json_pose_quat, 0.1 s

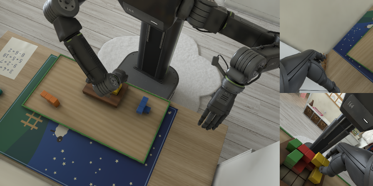R 377 31 88, -8 -1 -100, -99 -12 8, 12, tips 13 22 104, 13 55 106, 6 37 53, -8 36 47, -18 35 43. L 404 405 309, 0 0 -100, -100 0 0, 81, tips 13 10 103, 18 -89 104, 3 -90 105, -11 -90 102, -24 -88 86. Base. Camera 787 324 1006, -41 -18 -90, -52 85 7
{"right": {"position": [0.377, 0.031, 0.088], "rotation": [0.031, 0.747, -0.663, -0.028], "gripper": 0.012, "thumb": [0.013, 0.022, 0.104], "index": [0.013, 0.055, 0.106], "middle": [0.006, 0.037, 0.053], "ring": [-0.008, 0.036, 0.047], "little": [-0.018, 0.035, 0.043]}, "left": {"position": [0.404, 0.405, 0.309], "rotation": [0.001, 0.707, -0.707, -0.001], "gripper": 0.081, "thumb": [0.013, 0.010, 0.103], "index": [0.018, -0.089, 0.104], "middle": [0.003, -0.090, 0.105], "ring": [-0.011, -0.090, 0.102], "little": [-0.024, -0.088, 0.086]}, "base": [0.000, 0.000, 0.000]}

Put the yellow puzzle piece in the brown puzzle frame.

{"right": {"position": [0.377, 0.031, 0.080], "gripper": 0.000, "thumb": [0.014, 0.031, 0.102], "index": [0.014, 0.044, 0.103], "ring": [-0.009, 0.036, 0.047], "little": [-0.018, 0.034, 0.044]}, "left": {"rotation": [0.000, 0.707, -0.707, -0.001]}}
